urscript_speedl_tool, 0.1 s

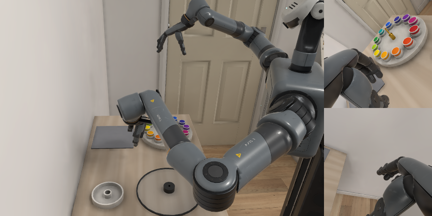R 57 348 1225, 0 100 0, -95 0 30, 96, tips 17 -13 122, 29 106 123, 6 107 125, -18 107 121. L -70 573 839, -10 99 6, -13 5 -99, 36, tips 17 -21 123, 26 -73 124, 6 -73 124, -13 -40 67. Base. Camera 666, 2 47 88, 100 -4 0

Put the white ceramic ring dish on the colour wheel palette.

speedl(in_tool([0.000, 0.000, 0.000, 0.00, 0.00, 0.00]), a=5) # right
rq_move(0) # right
set_thumb([0.000, 0.000, 0.000]) # right
set_index([0.000, 0.000, 0.000]) # right
set_middle([0.000, 0.000, 0.000]) # right
set_ring([0.000, 0.000, 0.000]) # right
speedl(in_tool([-0.060, 0.176, -0.001, -0.07, 0.00, -0.72]), a=5) # left
rq_move(160) # left
set_thumb([0.000, 0.000, 0.000]) # left
set_index([0.000, 0.000, 0.000]) # left
set_middle([0.000, 0.000, 0.000]) # left
set_ring([0.000, 0.000, 0.000]) # left
set_base([0.000, 0.000, 0.00])
